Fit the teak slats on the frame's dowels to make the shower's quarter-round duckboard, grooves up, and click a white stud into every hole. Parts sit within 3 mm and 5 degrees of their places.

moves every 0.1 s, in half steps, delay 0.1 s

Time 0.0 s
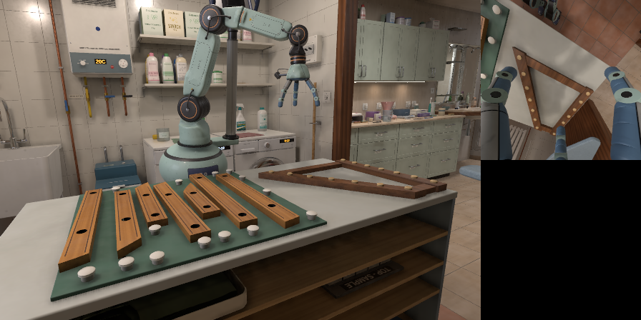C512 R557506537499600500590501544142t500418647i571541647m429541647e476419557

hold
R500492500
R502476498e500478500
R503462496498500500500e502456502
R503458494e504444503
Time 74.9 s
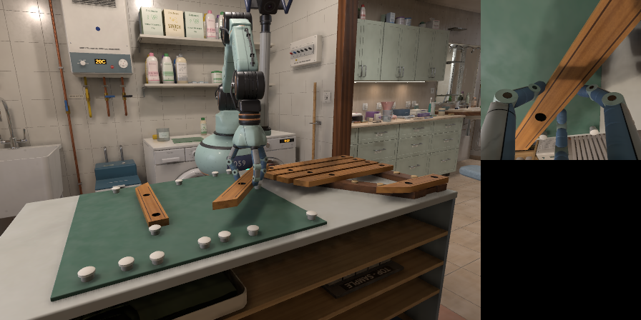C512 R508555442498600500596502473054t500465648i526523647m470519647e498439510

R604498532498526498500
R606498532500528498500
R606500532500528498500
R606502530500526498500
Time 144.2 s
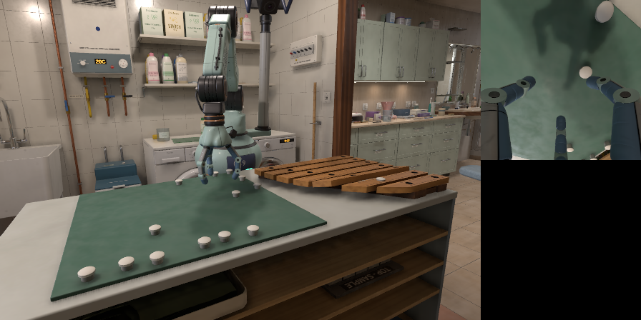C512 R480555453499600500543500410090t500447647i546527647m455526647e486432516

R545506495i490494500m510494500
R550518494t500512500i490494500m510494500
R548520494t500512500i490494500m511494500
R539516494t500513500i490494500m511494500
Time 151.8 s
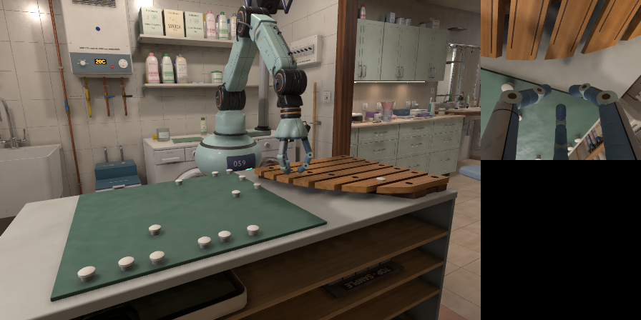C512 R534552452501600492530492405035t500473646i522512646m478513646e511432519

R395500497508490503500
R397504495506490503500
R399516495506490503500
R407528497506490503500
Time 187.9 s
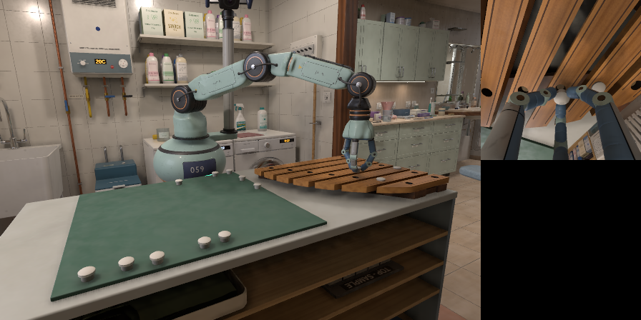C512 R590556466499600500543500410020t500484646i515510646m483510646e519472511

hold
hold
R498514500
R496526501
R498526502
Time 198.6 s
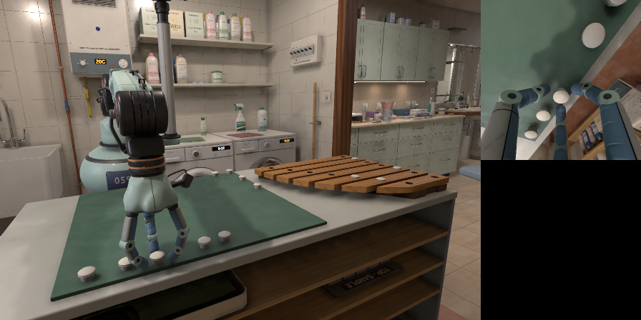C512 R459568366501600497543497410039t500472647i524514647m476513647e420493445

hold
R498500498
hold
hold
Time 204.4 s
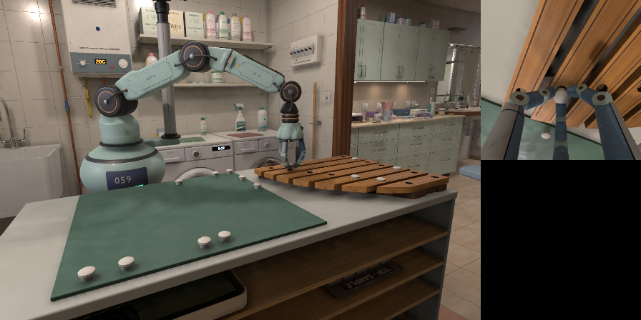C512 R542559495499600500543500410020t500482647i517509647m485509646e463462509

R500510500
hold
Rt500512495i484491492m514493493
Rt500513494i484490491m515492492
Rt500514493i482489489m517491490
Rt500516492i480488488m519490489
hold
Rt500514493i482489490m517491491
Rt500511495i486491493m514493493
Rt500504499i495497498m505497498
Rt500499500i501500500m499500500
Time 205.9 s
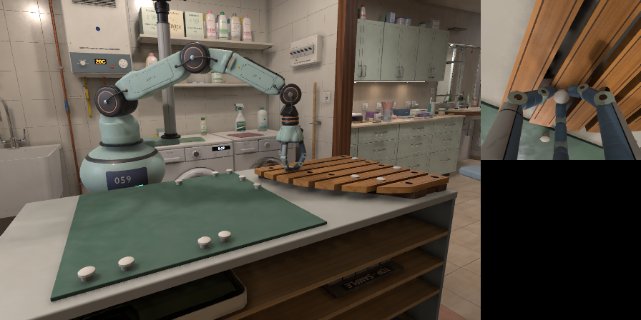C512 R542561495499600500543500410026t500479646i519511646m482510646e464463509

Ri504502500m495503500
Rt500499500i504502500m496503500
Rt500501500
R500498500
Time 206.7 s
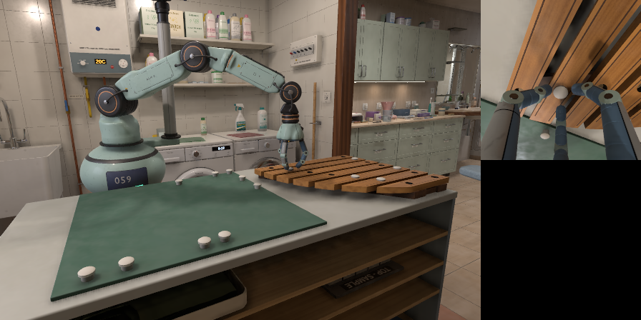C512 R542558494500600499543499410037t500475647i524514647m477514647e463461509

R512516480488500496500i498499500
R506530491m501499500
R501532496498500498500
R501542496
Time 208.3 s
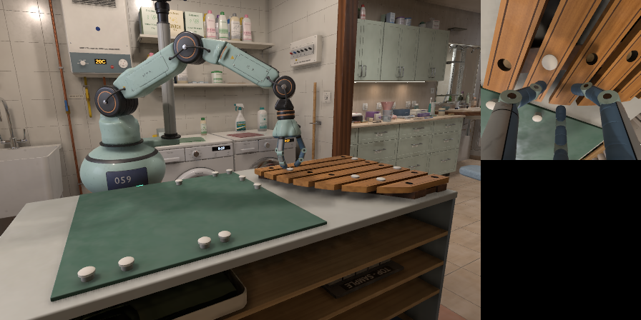C512 R536555480504600492543491410043t500465650i524513647m476514647e458454504

R433500416t500505498
R433500418
R431500417
R431500417502500502500
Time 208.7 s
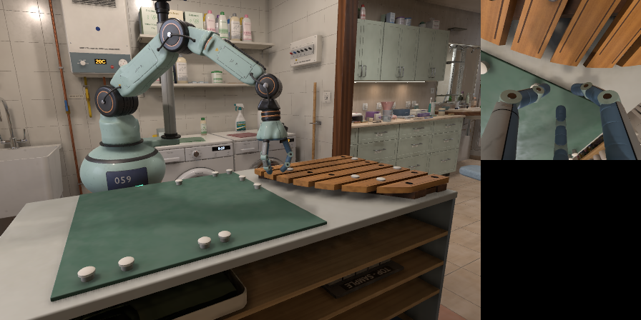C512 R520555460504600492543491410039t500472647i524513647m476514647e448446493

R431500417
R432500420
R433500418
R431500417
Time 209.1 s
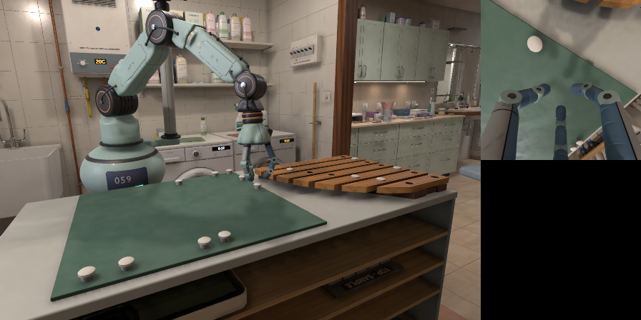C512 R505554443503600493544492410039t500472647i524513647m476514647e441443484

R433500418
R433500418
R432500420500500502500
R432500420
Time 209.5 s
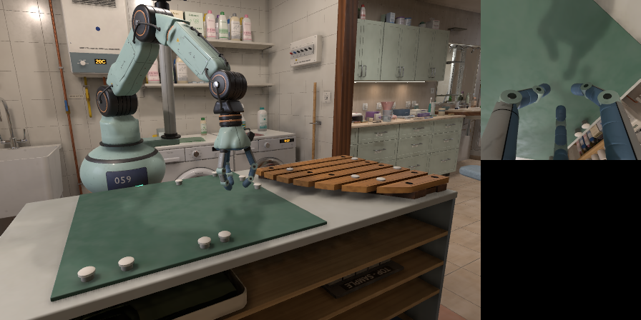C512 R490554425503600493544493410039t500472647i524513647m476514647e433443475

R432500420
R432500420
R431500417
R433500418
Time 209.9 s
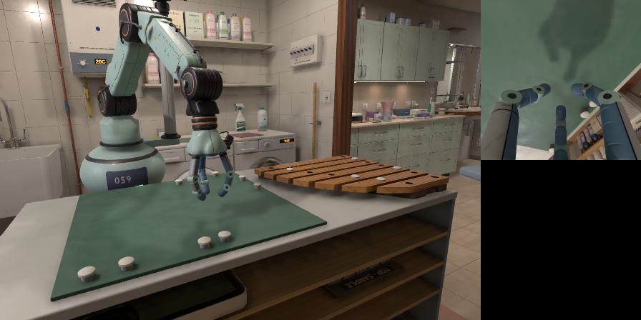C512 R477554409502600493544493410039t500472647i524513647m476514647e428444469

R432500420500500502500
R433500418
R433500418
R432500420
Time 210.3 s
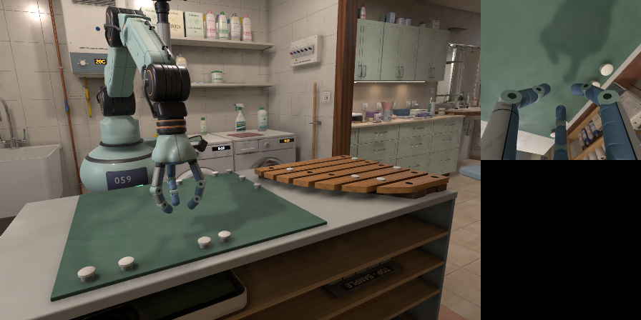C512 R461554389502600494544493410039t500472647i524513647m476514647e419451458

R431500417
R432502420500500502500
R432504420
R434512422
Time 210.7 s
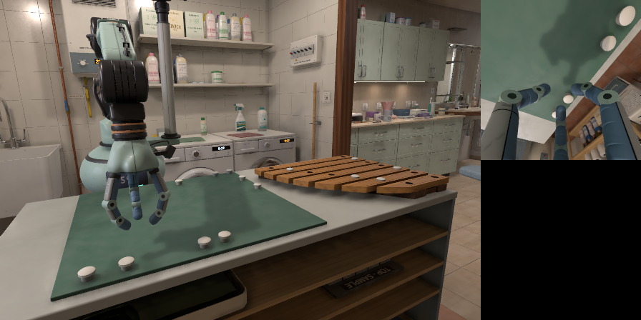C512 R448554374502600494544494410039t500472647i524513647m476514647e414459451

R437520427500500500500
R451524441
R467524458
R485512479
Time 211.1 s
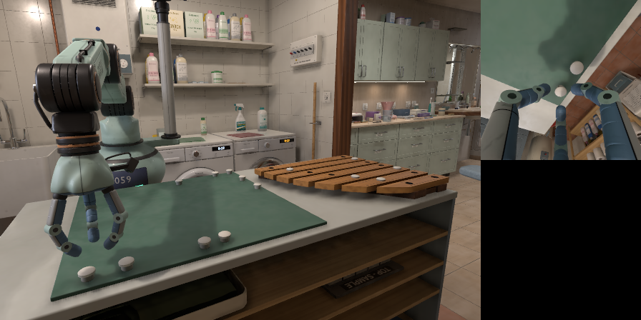C512 R435558358501600495544495410039t500472647i524513647m476514647e407476442

R495504493
hold
hold
hold
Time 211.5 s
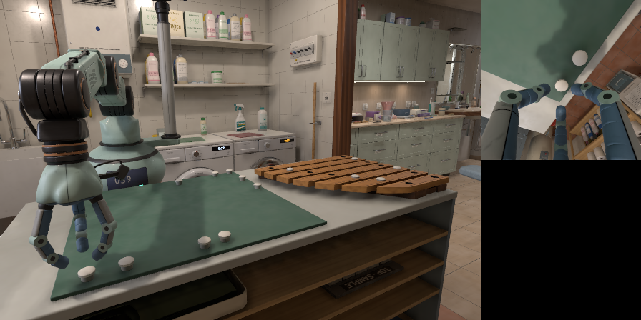C512 R432560355501600494544494410039t500472647i524513647m476514647e406481441

R504518501502500500500
R506536499506500501500
R504542499
R502534500
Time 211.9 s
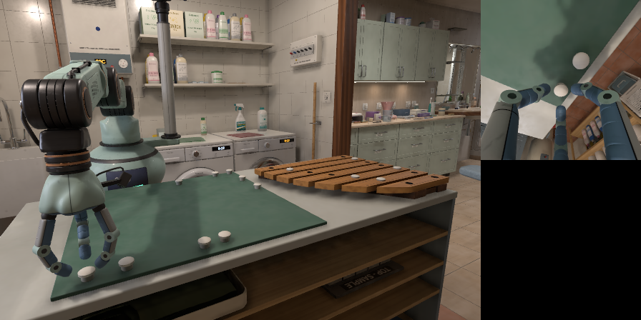C512 R433566355501600497544497410039t500472647i524513647m476514647e407492440

R500516500
R500506500
hold
hold
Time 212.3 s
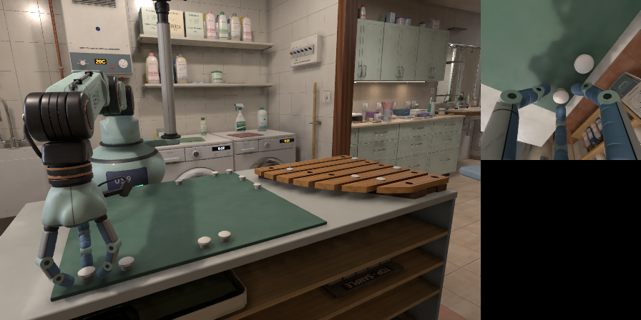C512 R433568355501600497544497410039t500472647i524513647m476514647e407494440

Rt500506500i495497500m504498500
hold
Rt500506500m504498500
Rt500506500i495497500m504497500
Rt500506500i495497500m504497500
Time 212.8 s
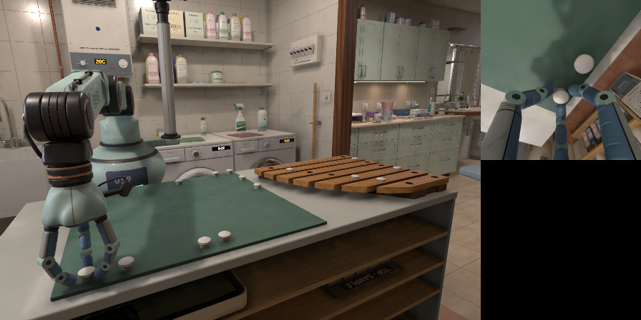C512 R433568355501600497544497410029t500478647i519511647m480512647e407494440

Rt500506500i495497500m504497500
Rt500500499i499500499m505498500
Rt500505498i494496497m505497498
Rt500511495i487492493m512493494
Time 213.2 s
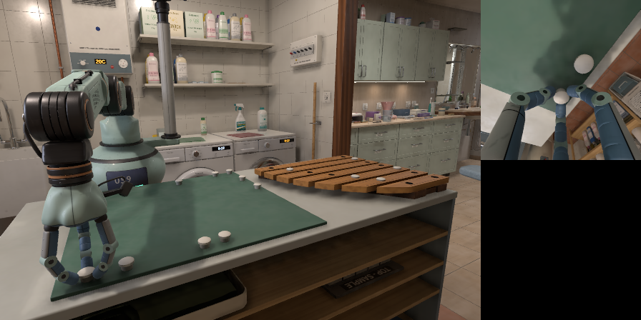C512 R433568355501600497544497410023t500482648i517510648m482510647e407494440

Rt500513494i484491492m513492492
hold
hold
R500476500t500511495
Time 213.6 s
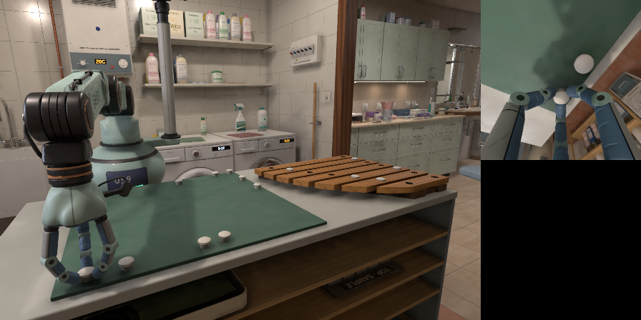C512 R433568355501600497544497410021t500483646i516510647m484509646e407494440

R503450505
R511430518
R524430539
R538448561i485490492m514492493
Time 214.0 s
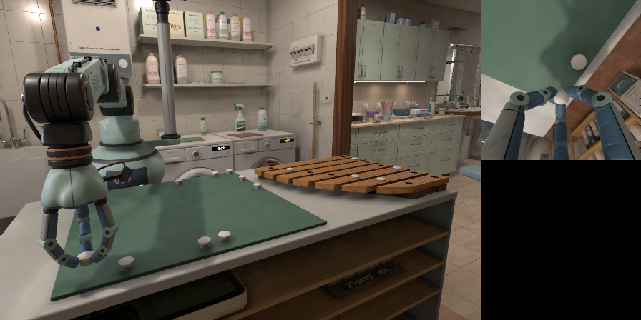C512 R435557358501600497544497410021t500483646i516510647m483509646e408476442

R551476582i486490492m513493493
R558490591
R557498593t500512495i484490491m515492492
R555502592t500513494i481489490m516491491
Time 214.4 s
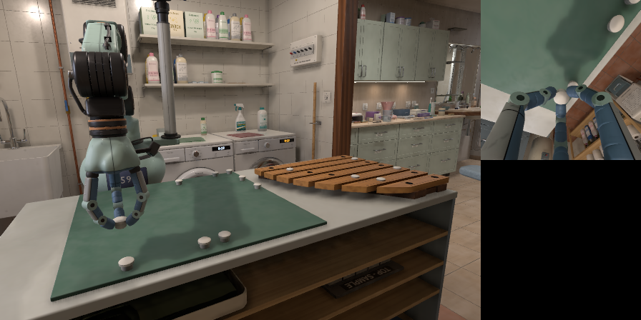C512 R446551375501600496544496410020t500483646i517509647m484510646e413455453

R557502593504500501500t500512494i483490490m514492492
R559500593t500514493i482489489m516491491
R559500593t500515493i480488488m518490490
R557500593t500511495i486492492m513493493
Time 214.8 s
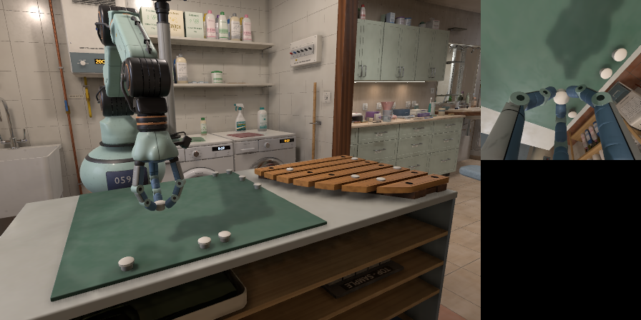C512 R459552396500600497544497410020t500483646i516509647m484510646e419444463

R556500591
R556500589502500500500
R559500593
R559502595
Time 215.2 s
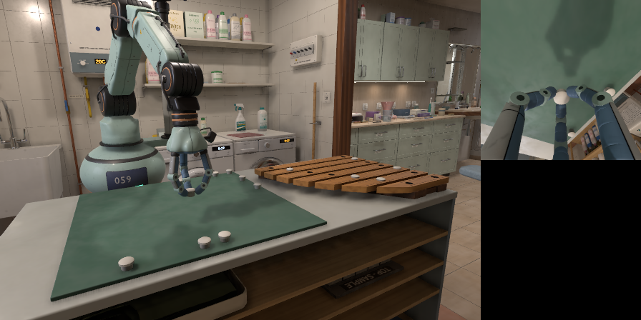C512 R469552413500600497544497410020t500483646i516509647m484510646e424439470

R559500593502500500500
R557500593
R556500591
R557500593502500498500
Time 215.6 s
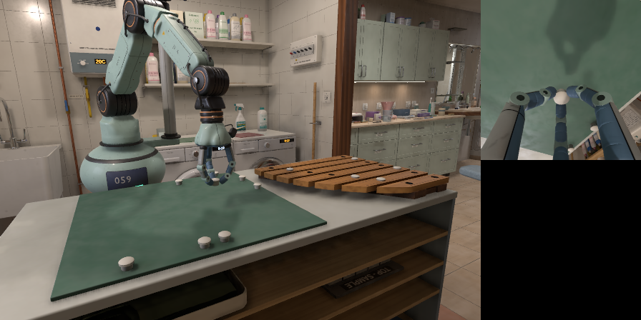C512 R482552433499600498544498410020t500483646i516509646m484510646e430436480

R557502593
R558500591
R558500591502500500500
R557500593
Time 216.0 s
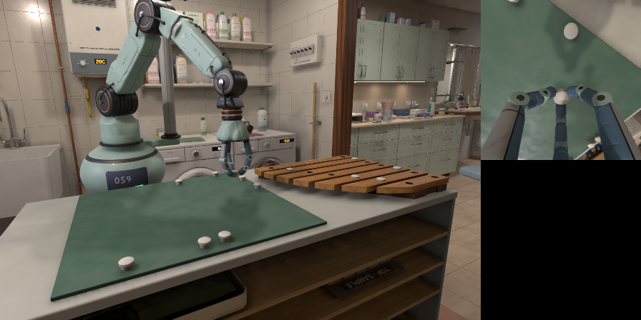C512 R495552453500600498544498410020t500483646i516509646m484510646e436434489

R557500593502500500500
R558500591i484491492m514492493
R559500593i485491492m513493493
R557502593502500498500
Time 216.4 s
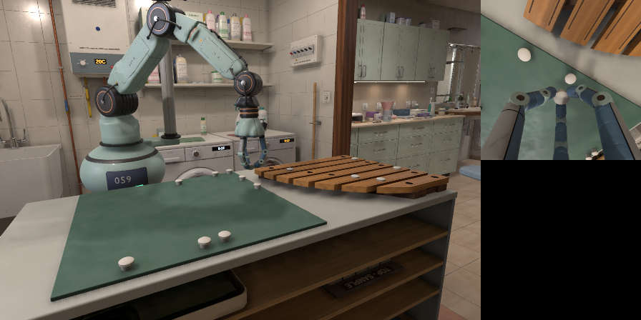C512 R507552473499600499544499410020t500483646i516509646m484510646e443436498

R557502593
R556506591502500500500
R552514586502500500500
R543516568
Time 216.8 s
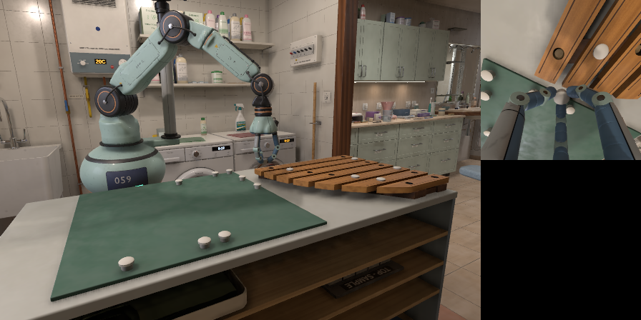C512 R521553496499600499544500410020t500483646i516509646m484510646e452441510

R530514550
R516508525
R505502507
hold
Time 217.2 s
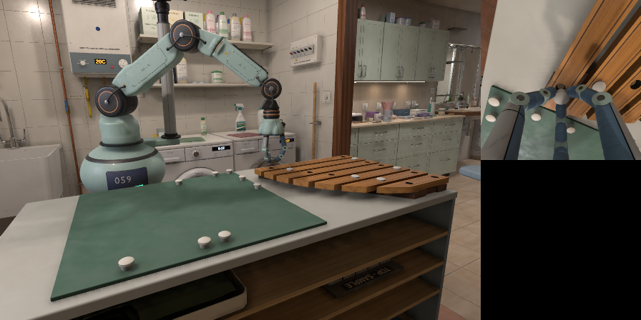C512 R527555505499600500543500410020t500483646i516509646m484510646e455444513

hold
hold
R498516500
R496528499
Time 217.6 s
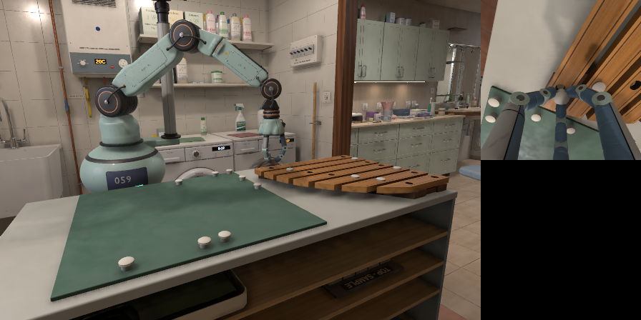C512 R527556505500600500544500410020t500483646i516509646m484510646e455445513

R496528499
R498520500
R500510500
hold
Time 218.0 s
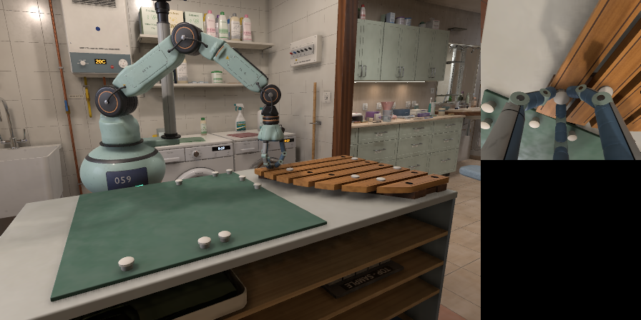C512 R526561505499600500544500410020t500483646i516509646m484510646e456447513

Rt500512494i484490491m515491492
Rt500513494i482489490m517490491
Rt500515493i480488489m518489490
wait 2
Rt500508497i490494495m510495496
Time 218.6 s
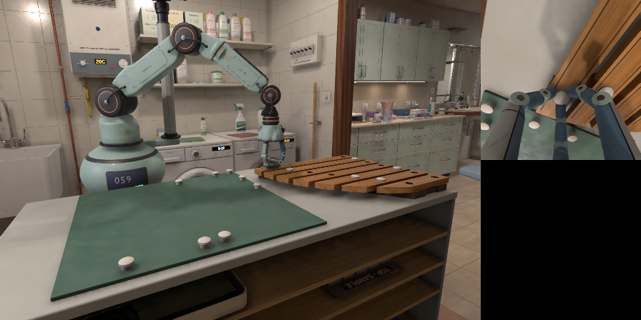C512 R526561505500600500544500410020t500483646i516509646m483509646e456447513

Rt500499500i500500501m501500500
Rt500498500i502501500m498501500
Rt500496500i504502500m497502500
Rt500494500i505503500m496503500
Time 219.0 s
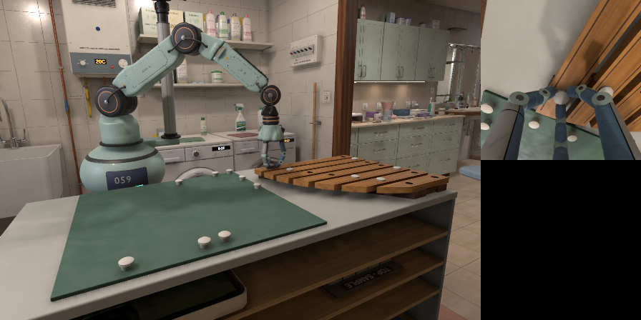C512 R526561505500600500544500410024t500481647i517510647m482510646e456447513

Rt500493500i505503500m495503500
Rt500493500i505503500m495504500
Rt500497500m495503500
Rt500501500i504502501m496503501
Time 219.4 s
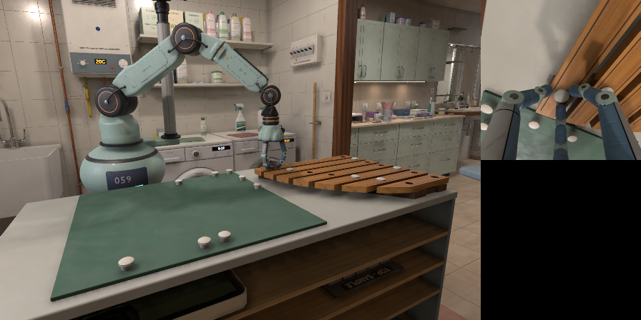C512 R526561505500600500544500410034t500474646i521512646m478513646e456447513

hold
R500494498t500501500
R501478496
R506474487494500497500i499500500m502499500
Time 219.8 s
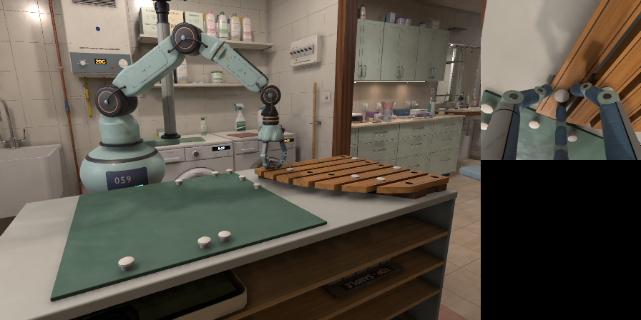C512 R526560504499600500544500410037t500476646i523513646m476514646e456446513

R513486472487500494500i498499500m503498500
R513506472487500494500
R507524483492500497500i498499500m502498500
R503532494
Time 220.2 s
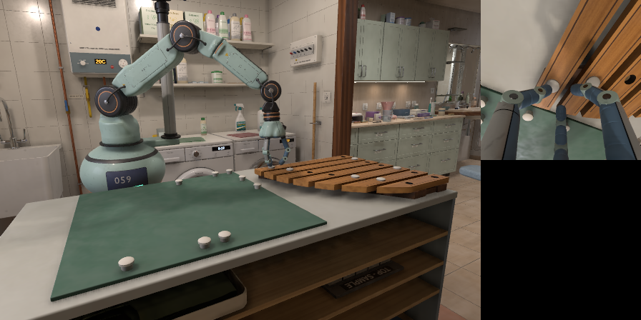C512 R528558500503600493544493410035t500475646i522513647m477513647e455445513

R500538498498500500500
R503542496t500498502
R503540494t500496504
Rt500494506
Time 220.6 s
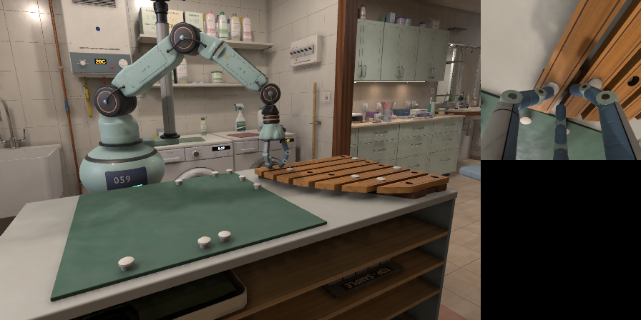C512 R528560500503600493544493410030t500480642i521512647m478512646e456447512

Rt500493507
Rt500492507
R506524491t500487507i503501500m498502500
R506502491t500485507
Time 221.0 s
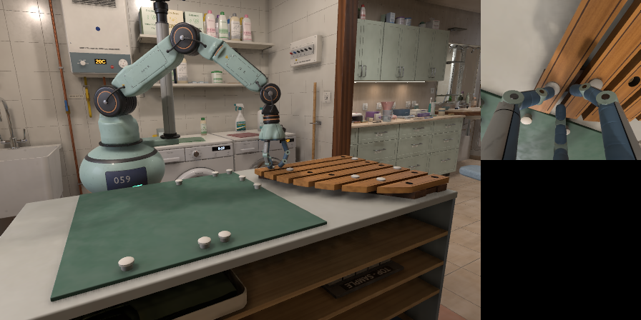C512 R528559500503600494544493410030t500480644i521512647m478512646e456447512

R494486475t500485506
R472476451t500487504i501501500
R454476425t500494500
R446486410t500505497
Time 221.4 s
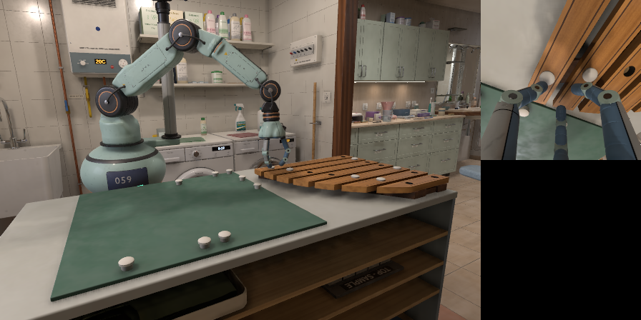C512 R524556492503600492544492410044t500464651i524513647m477514647e451442508

R445496406500500500500t500508496
R443500405
R443500405500500502500
R443500405
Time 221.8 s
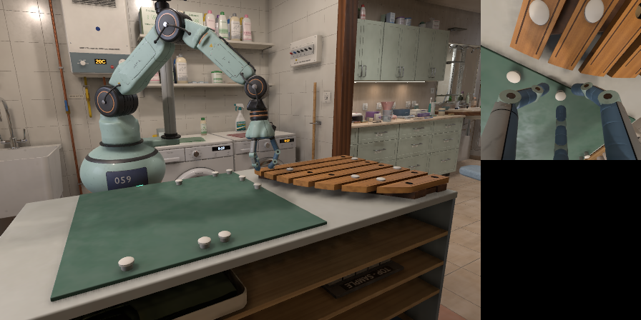C512 R514555474504600493544492410040t500471647i524514647m476514647e446438500

R443500405t500501500
R445500406502500500500
R443500403
R443500403
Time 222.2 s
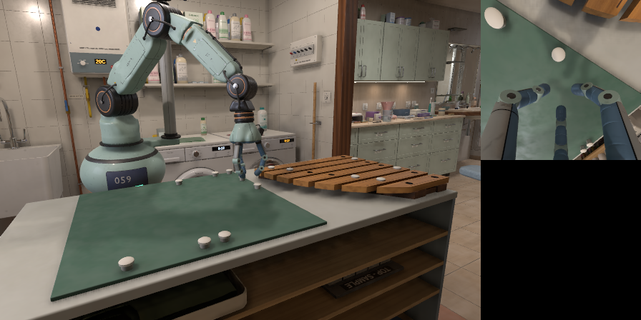C512 R501554454503600494544493410039t500472647i524514647m476514647e440437490

R443500405500500502500
R441500403
R443500403
R445500406
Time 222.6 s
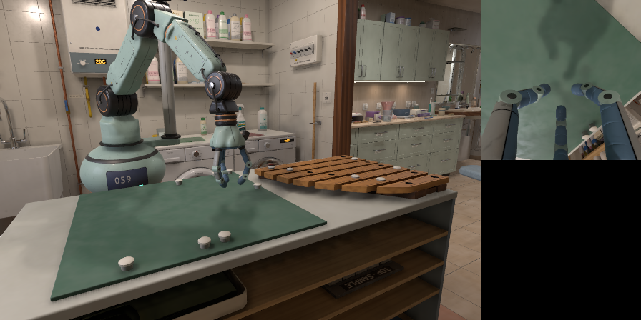C512 R489554433502600495544494410039t500472647i524514647m476514647e433439480

R443500407500500502500
R441500405
R443500403
R443500403
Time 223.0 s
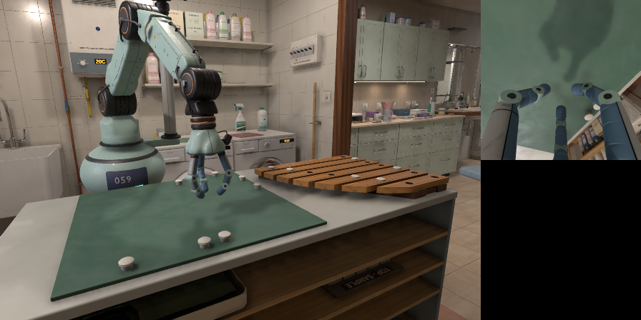C512 R476554412502600495544495410039t500472647i524514647m476514647e427443470

R443500407
R443500405502500502500
R443502403
R443502405
